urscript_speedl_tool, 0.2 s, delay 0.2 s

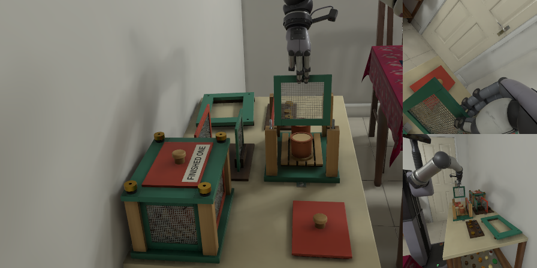R 203 382 1036, -1 100 -2, -18 -2 -98, 2, tips 12 31 105, 20 45 106, 5 46 105, -8 36 48. Base. Camera 661, -4 44 90, 100 9 0

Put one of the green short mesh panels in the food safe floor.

speedl(in_tool([-0.001, -0.001, 0.035, 0.00, 0.00, 0.00]), a=5)
rq_move(255)
set_thumb([0.000, 0.000, 0.000])
set_index([0.000, 0.000, 0.000])
set_middle([0.000, 0.000, 0.000])
set_ring([0.000, 0.000, 0.000])
set_base([0.000, 0.000, 0.00])
